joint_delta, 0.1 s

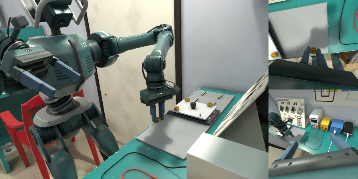R joints 55 62 -15 141 -101 87 33, 395 -195 1112, 70 40 -59, 52 -85 4, 110. L joints 100 31 -107 101 -83 77 46, 450 105 882, 0 0 -100, -37 -93 0, 22. Torso joints 337. Base. Camera 810 -392 1234, -64 68 -35, 75 65 -10

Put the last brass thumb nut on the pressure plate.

L504533490477505500703490 B500500500
